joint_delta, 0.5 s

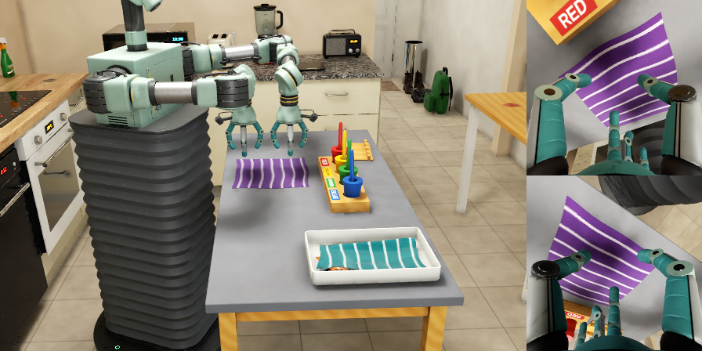R joints 92 -9 -96 105 -121 100 152, 313 141 95, 0 0 -100, -37 93 0, 76, tips 0 -46 147, 40 23 147, -40 23 147. L joints 94 42 -101 113 -120 98 -28, 456 195 95, 0 0 -100, 37 -93 0, 75, tips 0 46 147, 40 -23 147, -39 -23 147. Torso joints 393. Base. Camera 1005 -1394 739, -35 85 -41, 93 37 -3

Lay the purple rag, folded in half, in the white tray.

R500499500499500500500501t500500500i500500500m500500500 L500501500501500500499501t500500500i500500500m500500500 B495513498
